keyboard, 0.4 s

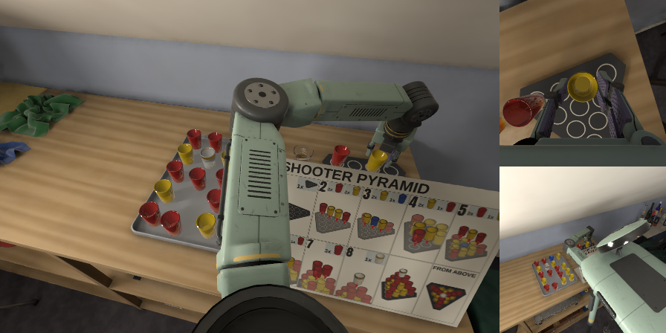R 406 514 512, 19 94 28, 83 0 -56, 48. Base. Head 12 48. Camera 585, 0 74 67, 100 0 0

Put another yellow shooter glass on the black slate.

> a1 r5 s1 z8
